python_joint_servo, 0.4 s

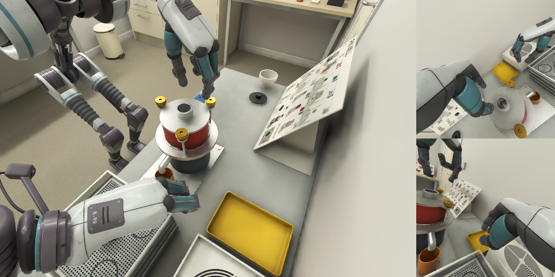R joints -39 115 70 83 153 -41 -52, 856 -357 180, 15 46 -87, 69 58 43, 15, tips 21 40 153, 30 76 154, 6 75 154. L joints 148 18 -94 96 76 -77 72, 770 -142 282, 1 0 -100, -99 17 -1, 30, tips 21 -23 153, 22 -93 155, 9 -54 93. Torso joints 286. Base. Camera 978 -443 540, -31 55 -77, 86 50 1
right.servo_j([-0.685, 2.009, 1.217, 1.444, 2.667, -0.710, -0.900])
right.gripper.move(0.015)
right.move_thumb(0.021, 0.040, 0.153)
right.move_index(0.030, 0.076, 0.154)
right.move_middle(0.006, 0.075, 0.154)
left.servo_j([2.585, 0.308, -1.646, 1.675, 1.327, -1.344, 1.252])
left.gripper.move(0.030)
left.move_thumb(0.021, -0.023, 0.153)
left.move_index(0.022, -0.093, 0.155)
left.move_middle(0.009, -0.054, 0.093)
torso.move(0.286)
base.move(0.000, 0.000, 0.000)

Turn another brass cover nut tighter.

right.servo_j([-0.684, 2.008, 1.218, 1.444, 2.667, -0.711, -0.899])
right.move_thumb(0.022, 0.040, 0.153)
right.move_middle(0.006, 0.076, 0.154)
left.servo_j([2.535, 0.399, -1.684, 1.734, 1.269, -1.293, 1.237])
left.move_middle(0.009, -0.054, 0.092)
